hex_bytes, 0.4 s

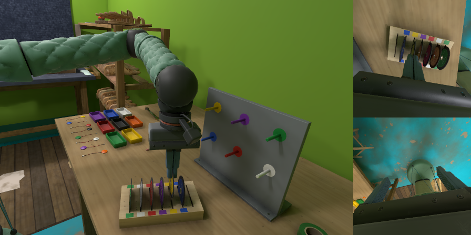R -531 94 106, 0 100 0, -85 0 -53, 110. L 10 315 411, 1 100 -6, -98 0 -18, 1. Camera 422, 3 39 92, 100 -7 0

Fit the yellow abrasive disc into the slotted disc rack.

8007FF8008008008000007F17FC84D800800800FFF
